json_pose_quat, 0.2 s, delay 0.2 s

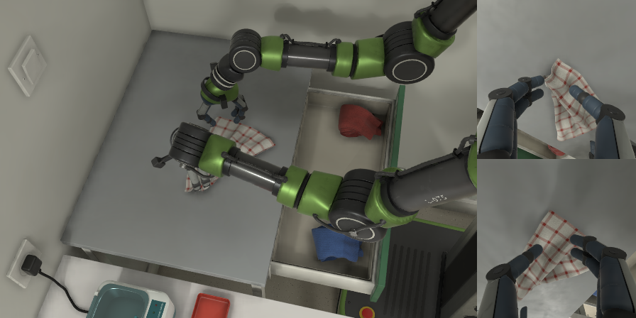R 632 -81 198, 0 0 -100, -84 -54 0, 42, tips 0 -30 145, 12 29 147, -12 29 147. L 649 90 204, 0 0 -100, 65 -76 0, 38, tips 0 28 145, 12 -27 147, -12 -27 147. Base. Camera 304 627 1277, 20 -48 -85, -96 -28 -7
{"right": {"position": [0.632, -0.081, 0.198], "rotation": [0.000, -0.878, 0.479, -0.001], "gripper": 0.042, "thumb": [0.000, -0.030, 0.145], "index": [0.012, 0.029, 0.147], "middle": [-0.012, 0.029, 0.147]}, "left": {"position": [0.649, 0.090, 0.204], "rotation": [0.001, -0.939, -0.344, 0.002], "gripper": 0.038, "thumb": [0.000, 0.028, 0.145], "index": [0.012, -0.027, 0.147], "middle": [-0.012, -0.027, 0.147]}, "base": [0.000, 0.000, 0.000]}

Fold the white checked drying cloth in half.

{"right": {"position": [0.636, -0.081, 0.191], "rotation": [-0.003, -0.878, 0.479, 0.001], "middle": [-0.012, 0.029, 0.146]}, "left": {"position": [0.651, 0.088, 0.200], "rotation": [0.008, -0.924, -0.383, 0.004], "thumb": [0.000, 0.028, 0.146], "middle": [-0.012, -0.028, 0.147]}}
